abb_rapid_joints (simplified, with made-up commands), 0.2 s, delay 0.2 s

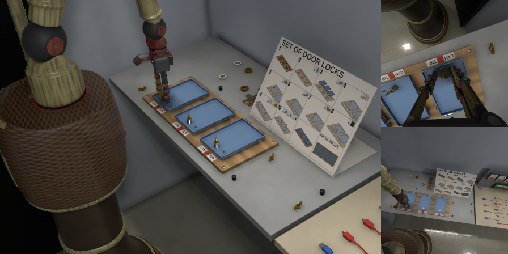R joints -26 21 41 110 1 8 26, 394 175 875, 0 0 -100, 4 100 0, 41. Torso joints 349. Base. Camera 86 -1443 1959, 19 77 -61, 95 -31 -10
MoveAbsJ [-25.5,21.4,40.5,110.0,1.3,7.8,26.3], v10, fine, tool0;
g_MoveTo 40.6;
Set_torso [349.1];
Set_base [0.0,0.0,0.0];

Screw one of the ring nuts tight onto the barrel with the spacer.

MoveAbsJ [-25.8,21.0,41.1,109.6,-1.3,7.7,5.9], v20, fine, tool0;
g_MoveTo 0.0;
